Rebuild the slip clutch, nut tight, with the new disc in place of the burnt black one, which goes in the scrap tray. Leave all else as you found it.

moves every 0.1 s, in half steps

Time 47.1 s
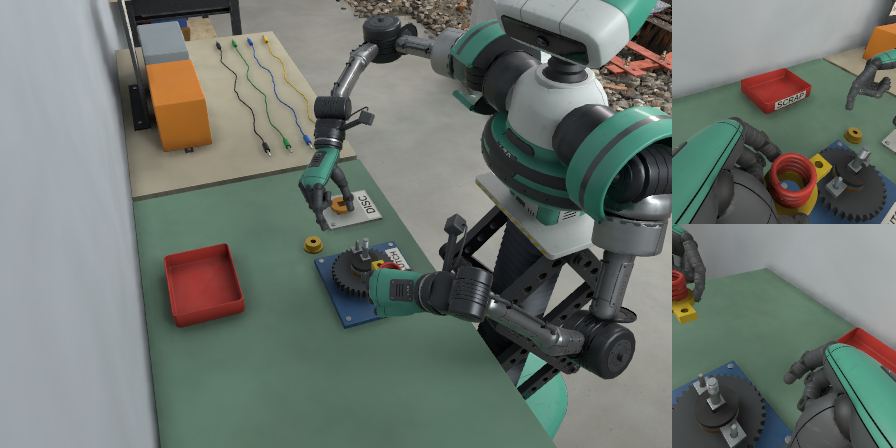C540 R503679470533588467434497425047t515505625i515589625m507544574r490540566l479539560e532633585 L527677418504574567600500495030t515485624i515424625m507455563r490457556l478459551e615692399

R523464477489524481500e500488502 L510500455
R525484477491520484500 L507500478
R525510475493514488500
R525538473496508492500
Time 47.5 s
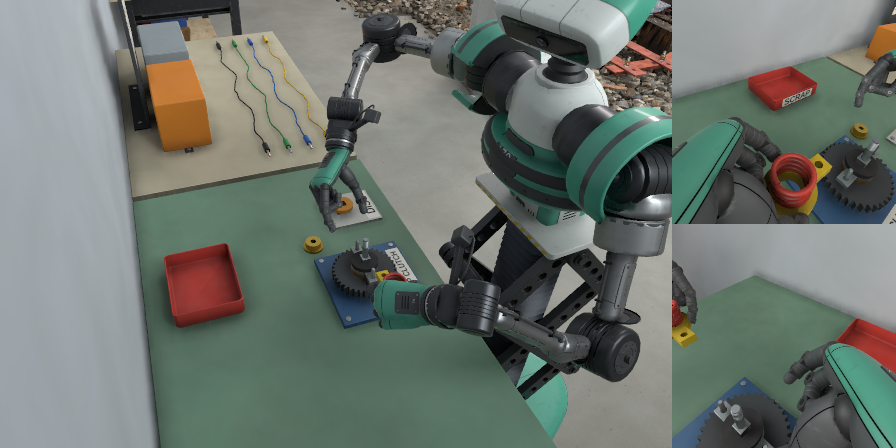C540 R508677465537583458425500433047t515505625i515589625m507544574r490540566l479539560e532633585 L528677413504574567600500494030t515485624i515424625m507455563r490457556l478459551e616691397

R524558471
R527566473
R525560473
R521550477
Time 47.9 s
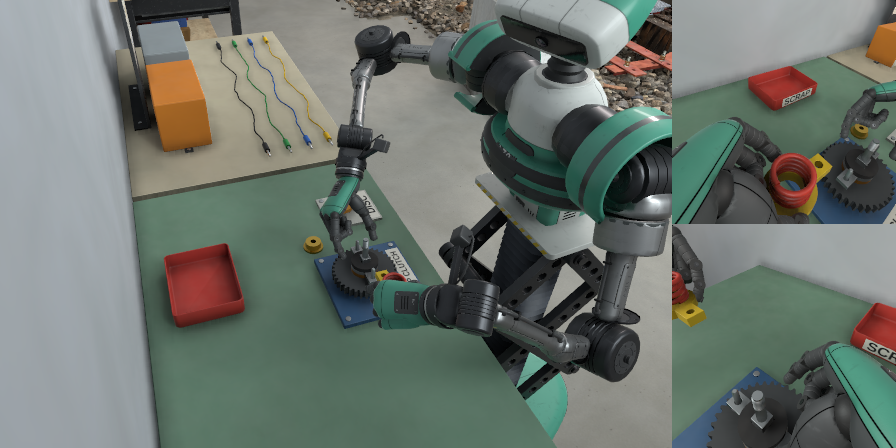C540 R514691458538582457425500434047t515505625i515589625m507544574r490540566l479539560e529638580 L528677414504574567600499494030t515485624i515424625m507455563r490457556l478459551e616691397

R517540481
R511526487
R508516492
hold
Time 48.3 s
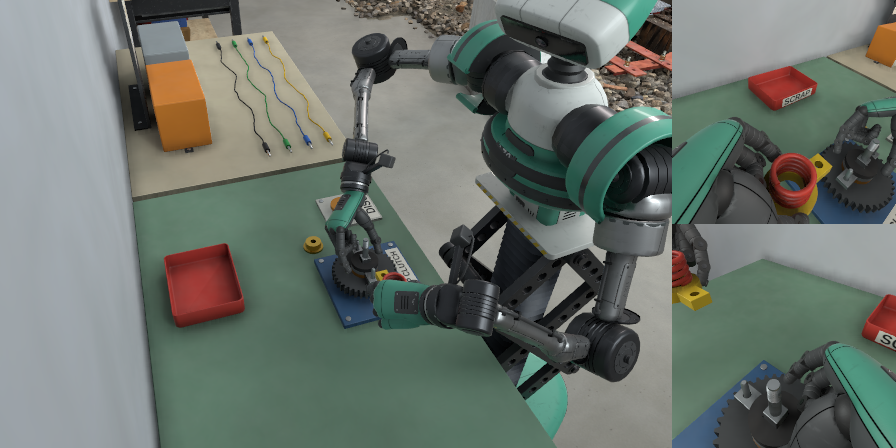C540 R516697456538582457425500434047t515505625i515589625m507544574r490540566l479539560e527642577 L528677414504574567600499494030t515485624i515424625m507455563r490457556l478459551e616691397

hold
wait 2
R502502502t500501500i500497500
R504504502t500503500i500495500
Ri500495500
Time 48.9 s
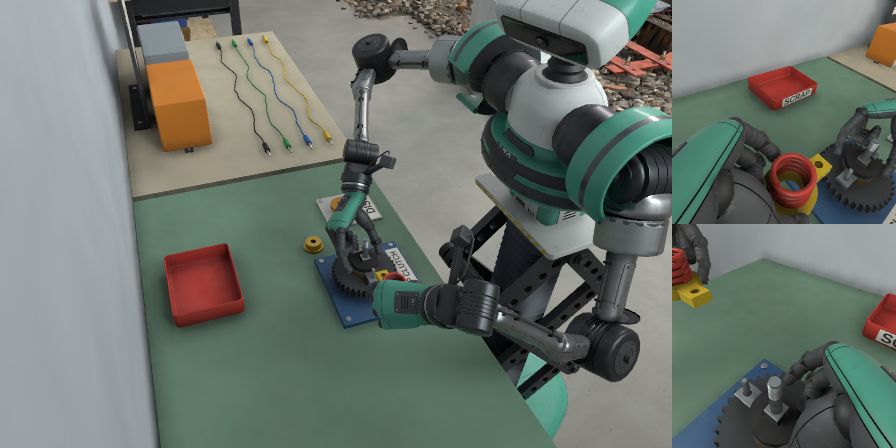C540 R516697456538582457425500434045t515505625i515587625m507544574r490540566l479539560e527643577 L528677414504574567600499494030t515485624i515424625m507455563r490457556l478459551e616691397

R502500500t500503500i500495500
Rt500503500i500495500
Ri500495500
Rt500503500i500495500
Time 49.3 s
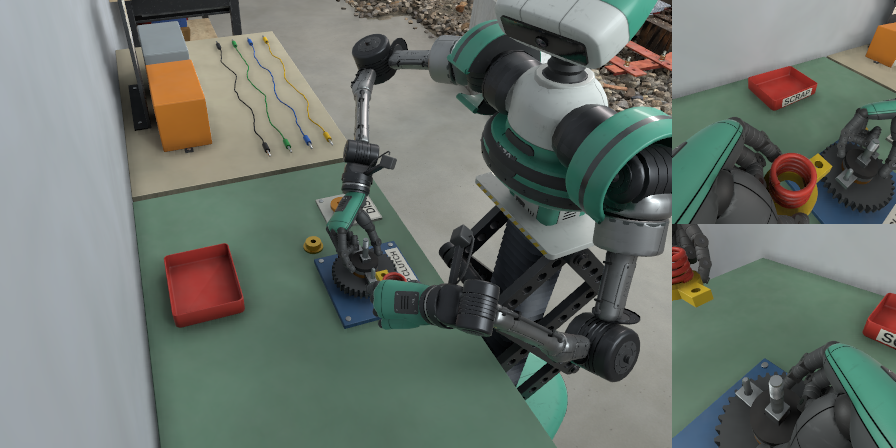C540 R517698456538582457425500434038t516509625i515581625m507544574r490540566l479539560e527643577 L528677414504574567600499494030t515485624i515424625m507455563r490457556l478459551e616691397

Rt500503500i500495500
Rt500503500i500499500
Rt499500500i500499500
Rt500505499i501494499m500500499r500500499l500500499
Rt500511499i501488498m500500497r500500497l501500497
Rt501514499i501485498
Rm500500497r500500497
Rt501515499i502485498m500500497r500500497l501500497
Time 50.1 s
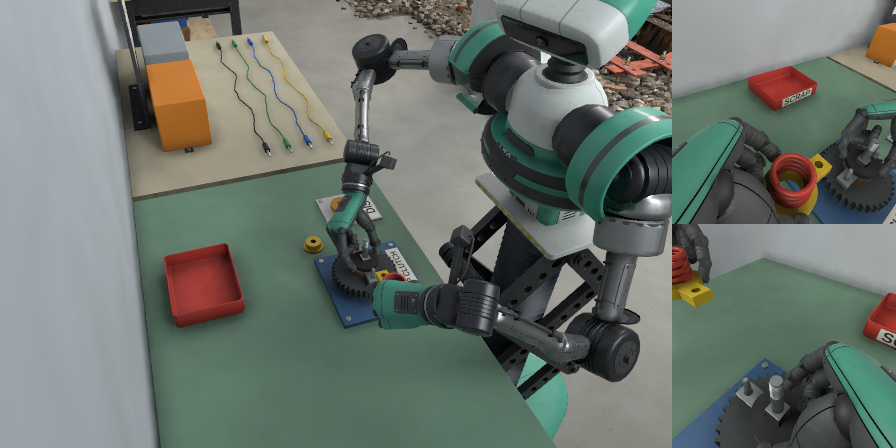C540 R517698456538582457425500434034t515511624i515577625m507544570r490540563l479539557e527643577 L528677414504574567600499494030t515485624i515424625m507455563r490457556l478459551e616691397

R500494502i502485498m500500497
R500486500m500500497r500500497
R500472500m500500497r500500497l500500498
R500460502
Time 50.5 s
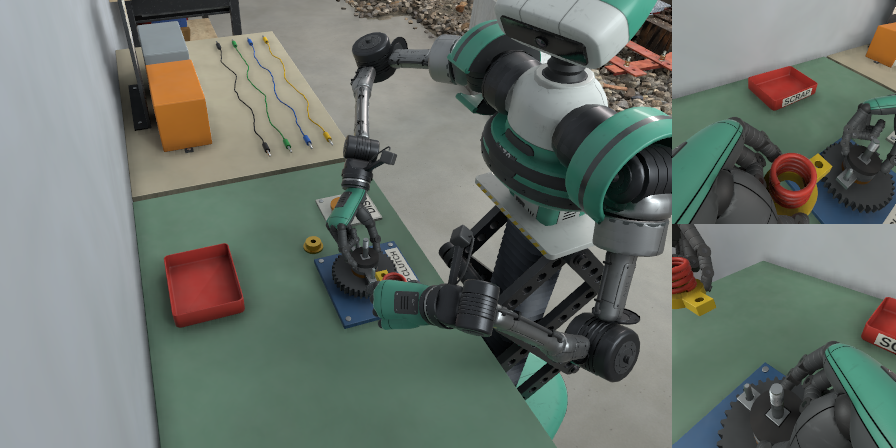C540 R517695456538582457425500434034t515512625i516577625m507544567r490540560l480539554e527642577 L528678414504574567600499494030t515485624i515424625m507455563r490457556l478459551e616691397

R502444502m500500497r500501497l500501498e498472506
R500434500e496468504
R492434498500502500500
R482444499500506500500m500501498r499501499l500501499
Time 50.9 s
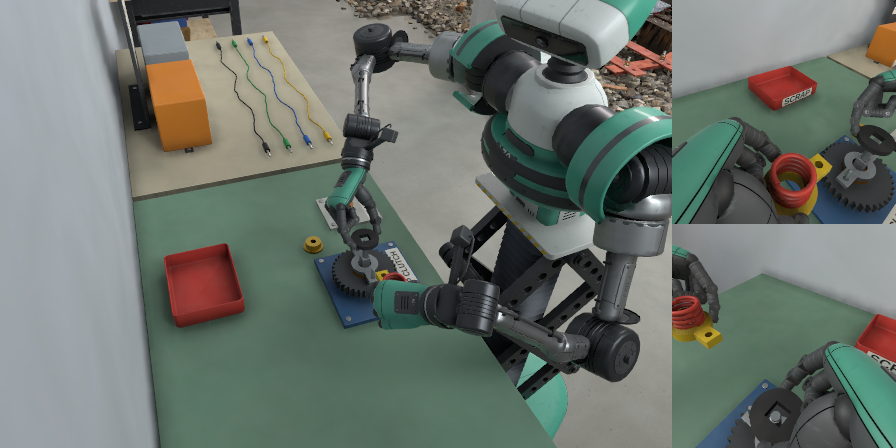C540 R515680456537582456424500435034t515512625i516577625m507544564r491540557l479540552e527636578 L528678414504574567600499494030t515485624i515424625m507455563r490457556l478459551e616691397

R460466498502516500500 L500496500t504476495
R436490499504526500500
R420508496504532502500r500501499l500501499
R414518497504534502500
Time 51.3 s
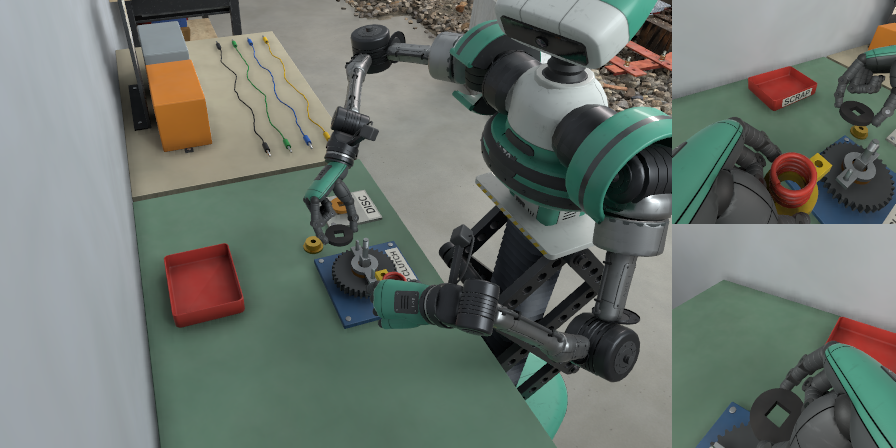C540 R501679455528583452413501451034t515512625i516577625m507545563r490541557l478541551e525636576 L528677414504574567600499494030t516485624i515424625m507455563r490457556l478459551e616691397

R412520497504534502500e482506471
R414518497504534502500t502515498r500502499e482506467
R414518495504536504500e482510465
R412520495506536504500e480512459
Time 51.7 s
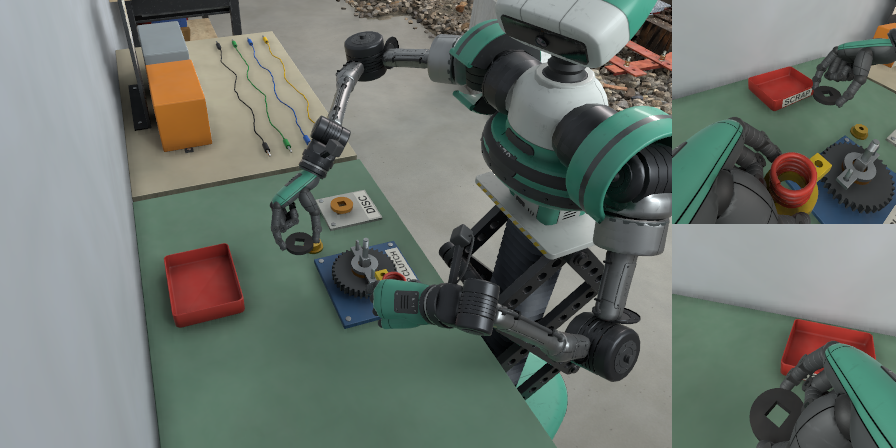C540 R481683453514585449403501475034t516512624i516577625m507545563r490543556l478542551e521638569 L528677414504574567600499494030t516485624i515424625m507455563r490457556l478459551e616691397

R410522495506536502500e480512453
R410522495504536502500e481512451
R410520495504534504500e481510447
R410524497504532502500e483514445
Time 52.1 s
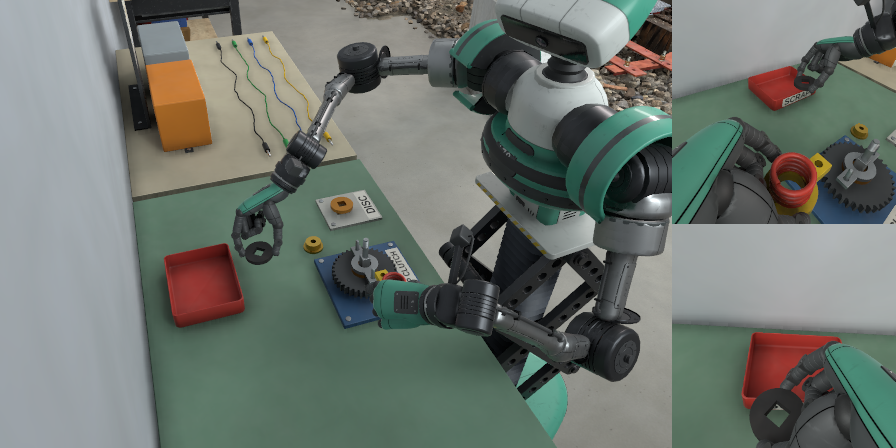C540 R461688452501587450400501500034t516512624i516577625m507545563r490543556l478542551e517640559 L528678414504574567600499494030t516485624i515424625m507455563r490457556l478459551e616691397

R410528495504524502500e485512443
R410534495502516502500e489512442
R412536495e491512440
R418536496e495514442
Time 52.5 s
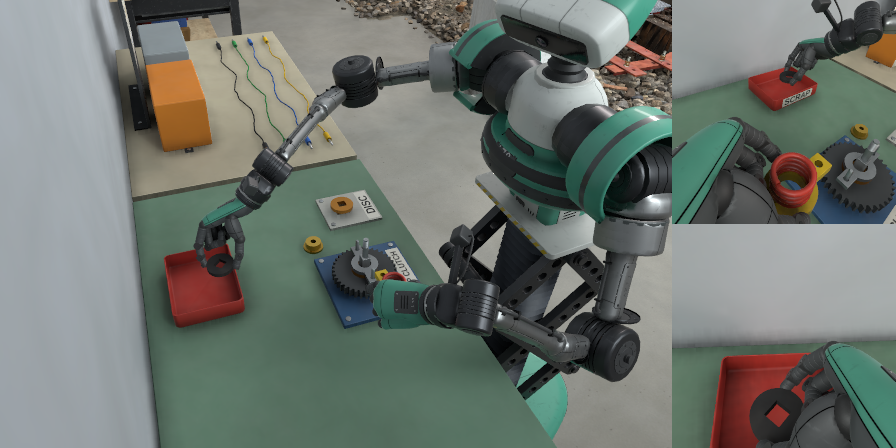C540 R441695451496587452400501510034t516512624i516577625m507545563r490543556l478542551e515643546 L528677414504574567600499494030t516485624i515424625m507455563r490457556l478459551e616691397

R438530497e497512452
R462520498
R482508499
hold
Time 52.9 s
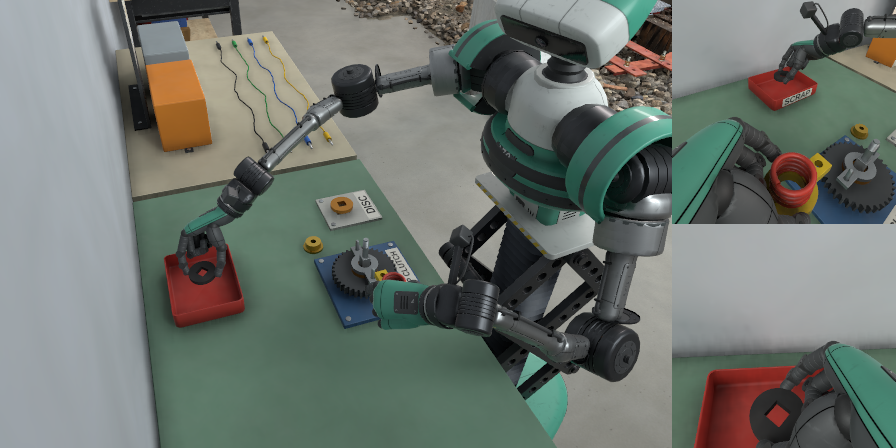C540 R434699450496587452400500510034t516512624i516577625m507545563r490543556l478542551e514644538 L527677414504574567600499494030t516485624i515424625m507455563r490457556l478459551e616691397

hold
hold
R502510502
R502524500500502500500
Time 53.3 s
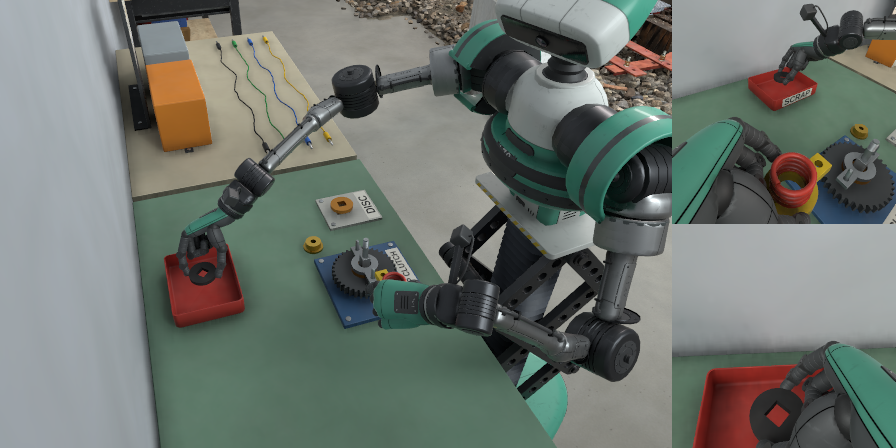C540 R434701450495587452400500510034t516512624i516577625m507545563r490543556l478542551e515645538 L528677414504574567600499494030t516485624i515424625m507455563r490457556l478459551e616691397

R502538500
R504546500 Lt501476495i502523495
R504544500
R502532500
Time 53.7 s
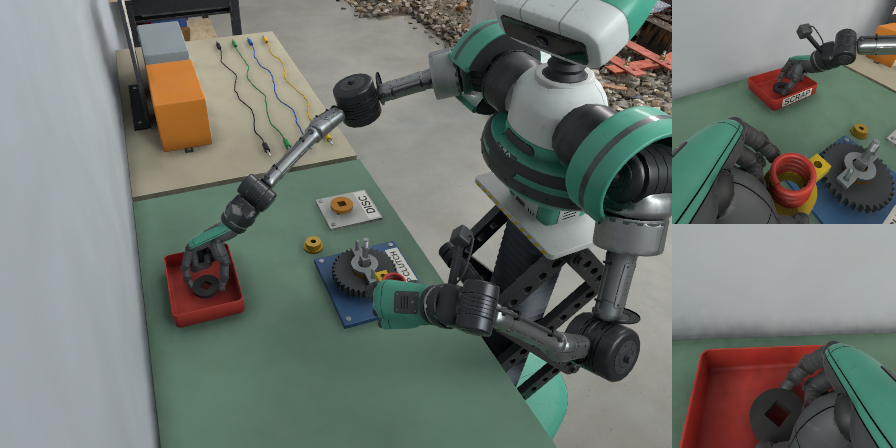C540 R434710450495587452401500511034t516512624i516577625m507545563r490543556l478542551e516649536 L528677414504574567600499494030t515484624i514424625m507455563r490457556l478459551e616691397

R500518500
R500508500
R502508502
hold
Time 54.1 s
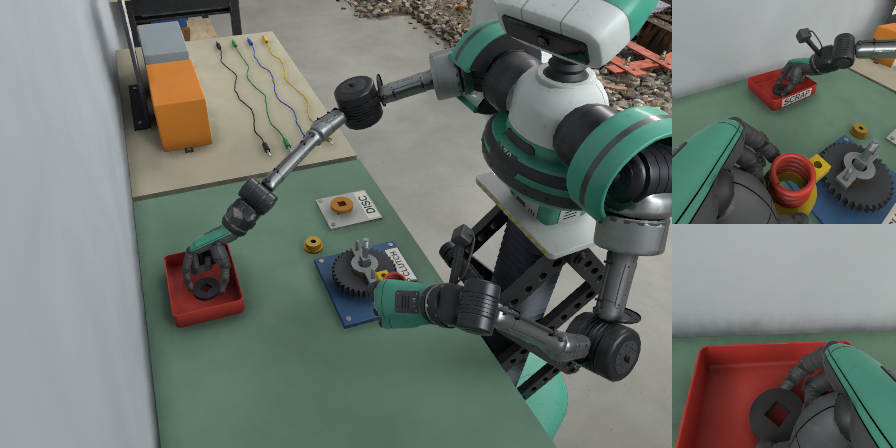C540 R434711450494587451401499511034t516512624i516577625m507545563r490543556l478542551e516650535 L528677414504574567600500494030t514484624i514424625m507455563r490457556l478459551e616691397

hold
R500500500500500500500
hold
hold
hold
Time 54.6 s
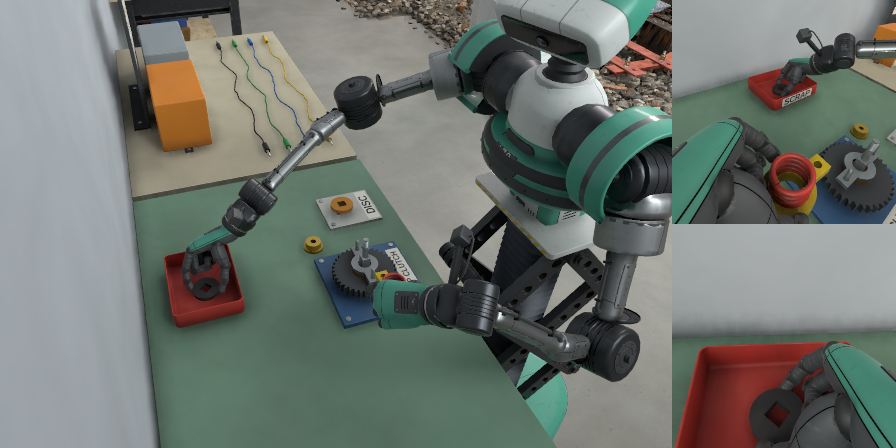C540 R434711450494587452401499511034t516511624i516577625m507545563r490543556l478542551e516650535 L528677414504574567600499494030t514484624i514424625m507455563r490457556l478459551e616691397

R500498500500500500500
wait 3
Ri500486498
R502504500500500498500t500507500i500493499
R502508500500502496500t500499500i501500500
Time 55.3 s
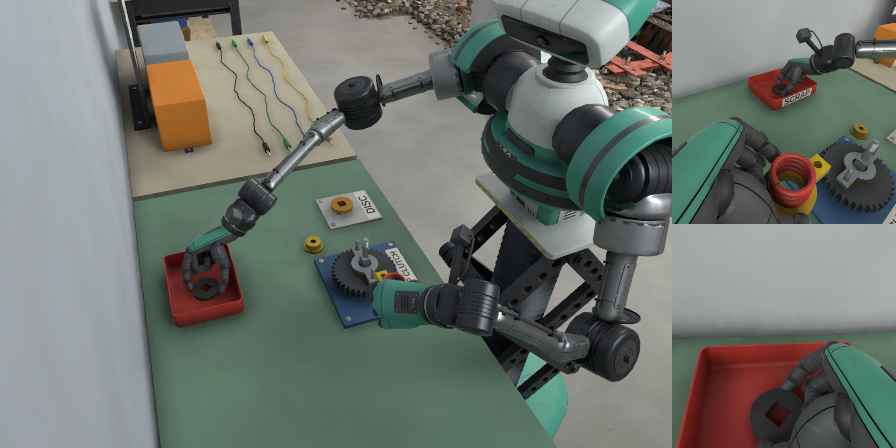C540 R434711450494587451401499511035t516511624i515577625m507545563r490543556l478542551e516650535 L528677414504574567600499494030t514484624i514424625m507455563r490457556l478459551e616691397

Ri501501500
Rt500499500i500502500
Rt501499500i500503500
R502506500t500497500i499504500
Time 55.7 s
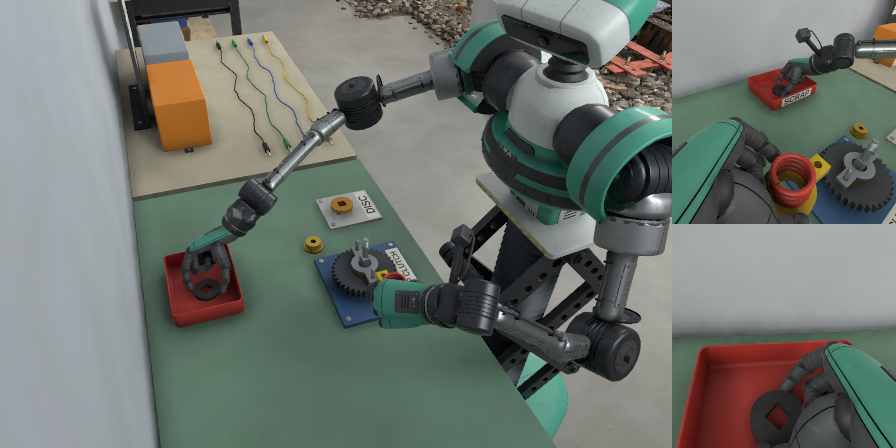C540 R434711450494587451401500512037t516509624i516578625m507545563r490543556l478542551e516650535 L528677414504574567600500494030t514484624i514424625m507455563r490457556l478459551e616691397

R502496502t500492500i499513500m500499505r500499502l501498502
R500482502t499493500i499514500m500499506r500498506l500498505
R500458502t499497500i499512500m500500507r500498504l500499504
R506440506500496500500t500501500i500502500m500500506r500498507l500499503
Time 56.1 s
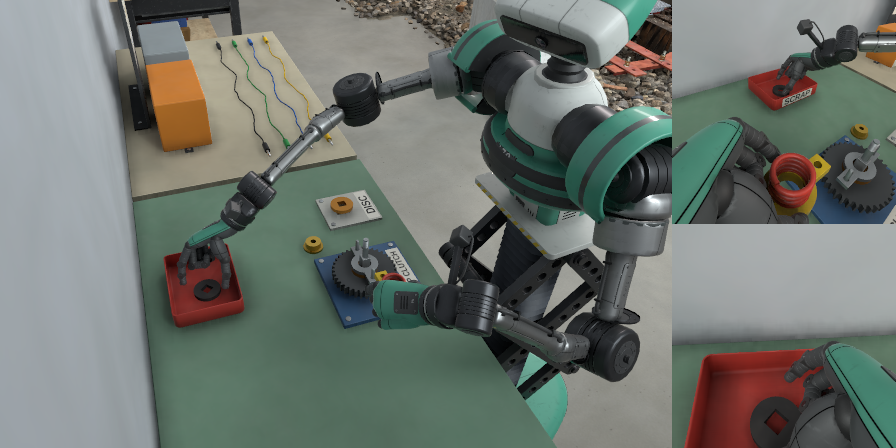C540 R434706450495587451401500511051t515502624i515593625m507544569r490541560l478540555e516649536 L527677413504574567600499494030t514484624i514424625m507455563r490457556l478459551e616691397

R521442521500490500500t500502500i500498500m500500505l500500502
R538456536498482500500r500499505
R553470551496474500500i500498500m499500502l500500502e511480594
R567482565496466498500
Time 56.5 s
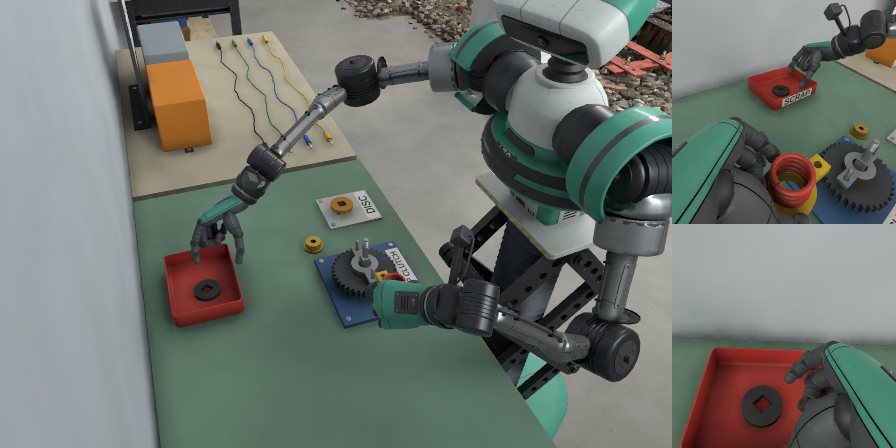C540 R443697459502587450400500497048t515504624i515590625m506544573r490540566l478539557e516645551 L528677414504574567600499494030t514484624i514424625m507455563r490457556l478459551e616691397

R574488570496464496500l501500502
R576492572494462496500
R576490570494462498500l501500502
R576490570494462498500
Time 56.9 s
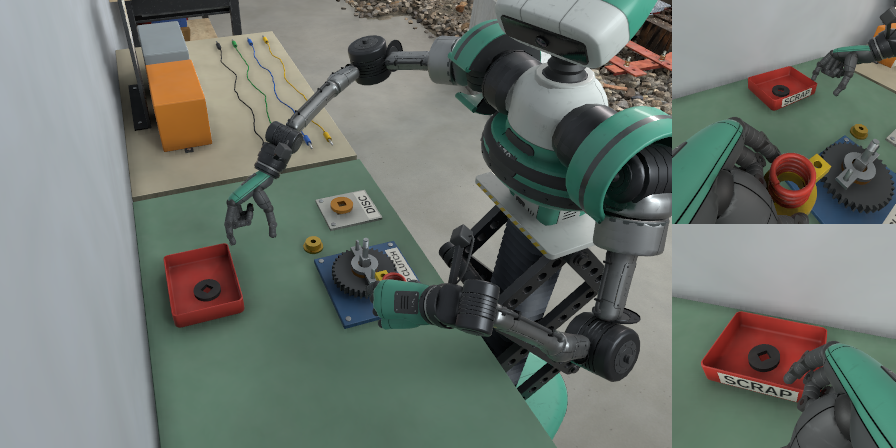C540 R460696474516585450405501470048t515504624i515589625m506544574r490540566l479539559e524641573 L528677414504574567600499494030t514484624i514424625m507455563r490457556l478459551e616691397

R576490570494462498500
R574490570496462498500
R574490568496464498500
R574490568494464496500
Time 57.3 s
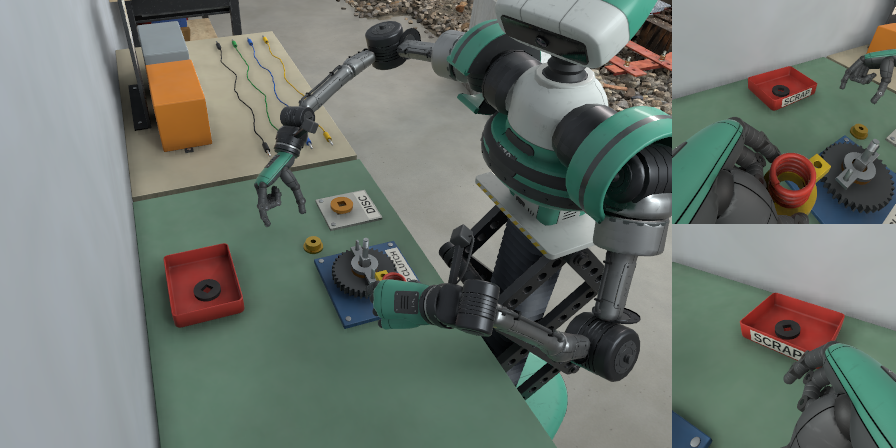C540 R476694489530583453415500447048t515504624i515589625m506544574r490540566l479539560e535638587 L528677414504574567600499494030t514484624i514424625m507455563r490457556l478459551e616691397

R572496566496468496500
R567504563496476498500
R563512557498486498500
R559518555
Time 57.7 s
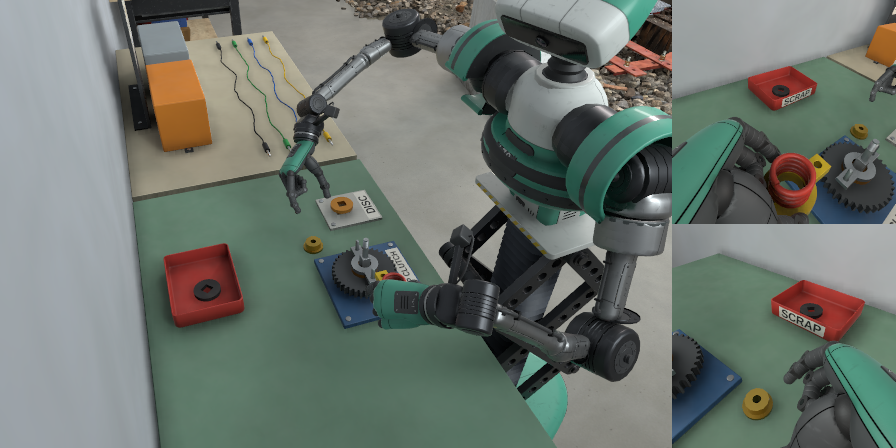C540 R490695502537582456424500435048t515504624i515589625m506544574r490540566l479539560e546634597 L528677414504574567600499494030t514484624i514424625m507455563r490457556l478459551e616691397

R557522553500498500500
R555524551500498500500
R553522547
R548520544
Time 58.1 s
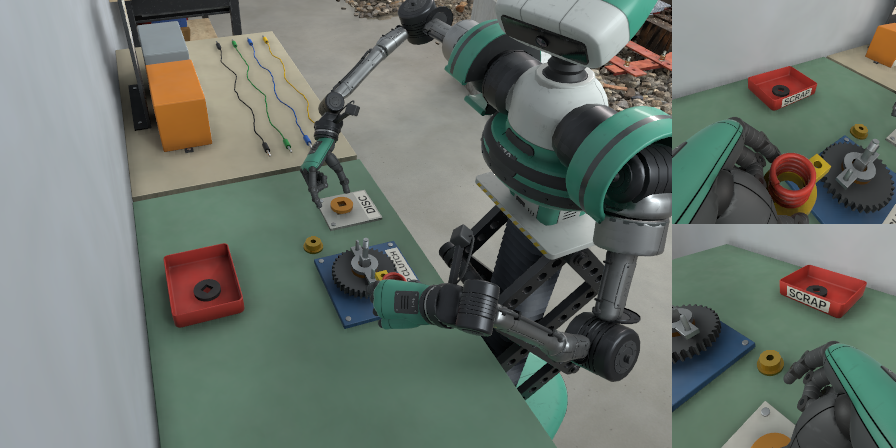C540 R501700513537582457424500435048t515504624i515589625m506544574r490540566l479539560e557627603 L528677414504574567600499494030t514484624i514424625m507455563r490457556l478459551e616691397

R538514534
R525510523
hold
hold
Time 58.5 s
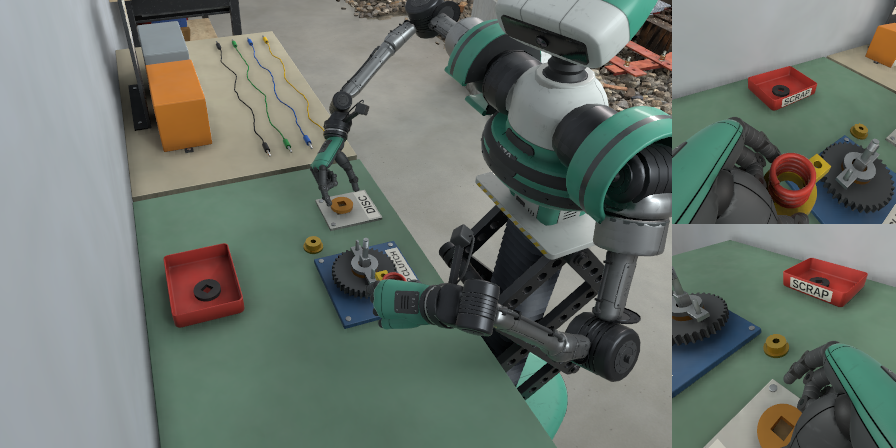C540 R506702517537582457424500435048t515504624i515589625m506544574r490540566l479539560e562624604 L528677414504574567600499494030t514484624i514424625m507455563r490457556l478459551e616691397

R500500502
hold
hold
R500506500
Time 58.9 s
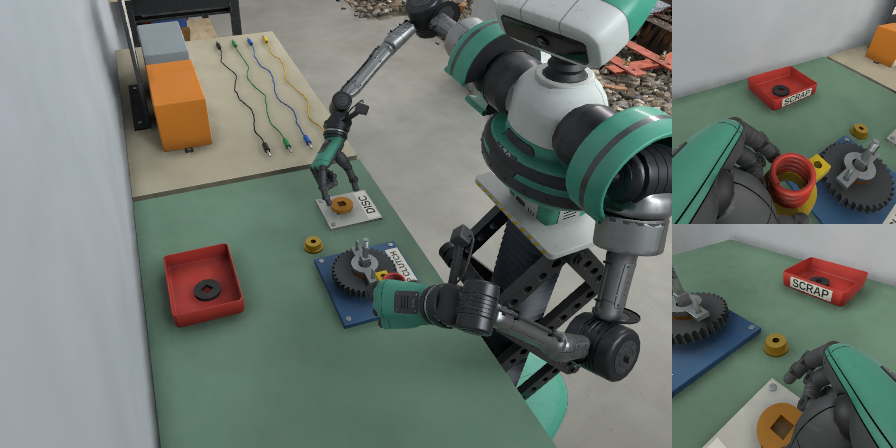C540 R506703518537582457424500434048t515504624i515589625m506544574r490540566l479539560e562624604 L528677414504574567600499494030t514484624i514424625m507455563r490457556l478459551e616691397

R498514502
R498526504
R498530504498500500500
R498526502
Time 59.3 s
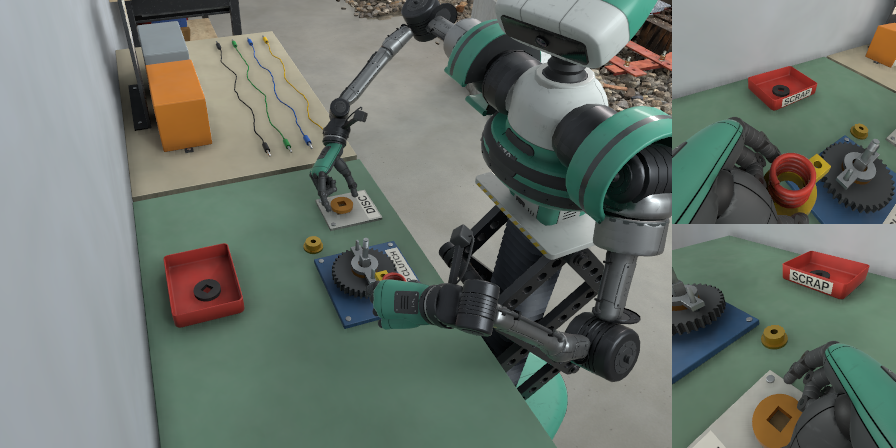C540 R505707518537582457425500434048t515504624i515589625m506544574r490540566l479539560e560626604 L528677414504574567600499494030t514484624i514424625m507455563r490457556l478459551e616691397

R498520502
Lt501476495i504524495
hold
hold
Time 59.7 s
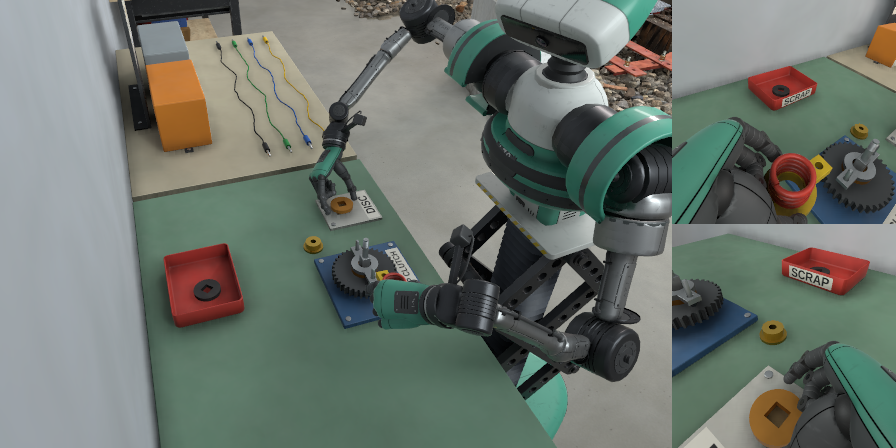C540 R505710518537582456425500434048t515504624i515589625m506544574r490540566l479539560e559627603 L528677414504574567600499494030t513484624i516424626m507455563r490457556l478459551e616691397

hold
hold
Lt505476495
hold
hold
